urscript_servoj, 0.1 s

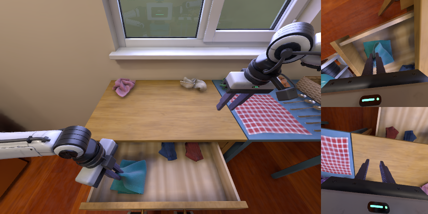R joints 119 58 -110 114 -86 79 -126, 473 -267 969, 25 0 -97, 0 100 0, 41. L joints 76 60 -101 138 72 -71 -23, 274 168 782, -4 -17 -99, 98 -22 0, 10. Torso joints 317. Base. Head 0 45. Camera 151 0 1289, 71 0 -71, 0 -100 0
servoj([2.0761, 1.0143, -1.9280, 1.9879, -1.5089, 1.3848, -2.1939]) # right
rq_move(174) # right
servoj([1.3233, 1.0390, -1.7582, 2.4007, 1.2535, -1.2416, -0.3973]) # left
rq_move(235) # left
set_torso([0.317])
set_base([0.000, 0.000, 0.0000])
set_head([-0.0008, 0.7855])

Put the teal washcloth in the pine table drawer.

servoj([1.3700, 0.8973, -1.7398, 2.4194, 1.2630, -1.3826, -0.2383]) # left
rq_move(243) # left
